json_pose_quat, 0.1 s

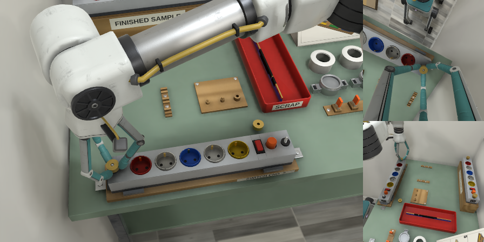R 475 186 71, 0 0 -100, 15 99 0, 18, tips 0 -15 199, 13 7 199, -14 8 199. Camera 125 138 645, 58 -14 -80, -27 -96 -2
{"arm": {"position": [0.475, 0.186, 0.071], "rotation": [0.000, 0.076, 0.997, -0.001], "gripper": 0.018, "thumb": [0.000, -0.015, 0.199], "index": [0.013, 0.007, 0.199], "middle": [-0.014, 0.008, 0.199]}}

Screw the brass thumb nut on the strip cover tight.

{"arm": {"position": [0.475, 0.185, 0.071], "rotation": [-0.001, 0.344, 0.939, -0.001], "gripper": 0.003, "thumb": [0.000, -0.007, 0.197], "index": [0.003, 0.004, 0.196], "middle": [-0.005, 0.002, 0.196]}}
